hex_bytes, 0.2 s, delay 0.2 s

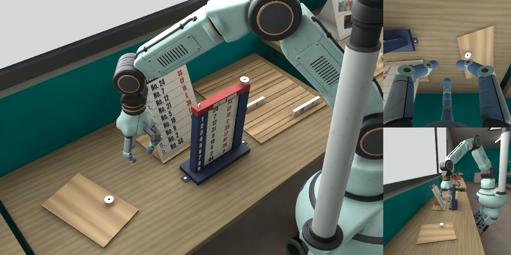R -116 842 792, 1 100 -1, -99 1 -15, 42, tips 0 -29 146, 25 14 147, -25 15 146. Base. Camera 1036, 2 69 72, 100 -3 0

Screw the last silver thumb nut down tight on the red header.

7E69849CB8057FA4CCB33800800800800800800800800800800800800
